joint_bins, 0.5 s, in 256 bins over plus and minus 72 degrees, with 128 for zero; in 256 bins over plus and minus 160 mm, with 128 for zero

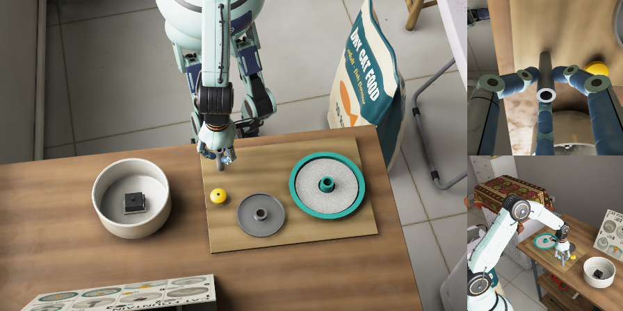R joints 21 36 96 5 41 15, 476 -187 88, 0 1 -100, 77 -64 -1, 18, tips 0 -16 147, 15 9 147, -15 9 147. Torso joints 269. Base. Camera 1322 -460 1622, -47 17 -87, 37 93 -1

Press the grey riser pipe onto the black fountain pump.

128 125 128 128 131 128 18 128 146 117 108 116 111 148 116 111 128 128 128 128
